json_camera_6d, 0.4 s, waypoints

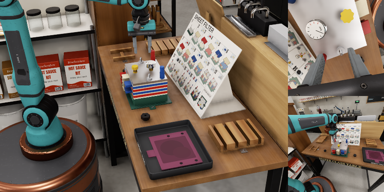R -6 -192 1678, 5 85 52, -100 7 -2, 46. Camera 897, -4 -85 -52
{"arm": {"position": [-0.006, -0.192, 1.678], "rotation": [0.057, 0.522, -0.851, -0.997, 0.069, -0.025], "gripper": 0.046}}

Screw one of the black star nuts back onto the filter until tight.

{"arm": {"position": [-0.064, -0.232, 1.762], "rotation": [-0.164, 0.528, -0.833, -0.985, -0.047, 0.164], "gripper": 0.046}}
